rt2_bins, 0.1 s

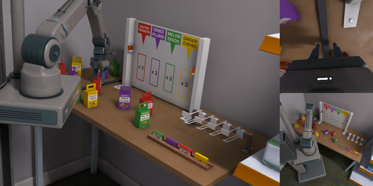R 199 577 32, 0 0 -100, 72 -69 0, 44. Base. Camera 458 -1290 707, -2 93 -36, 100 5 8

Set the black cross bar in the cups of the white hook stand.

0 128 128 125 128 128 128 152 128 128 128
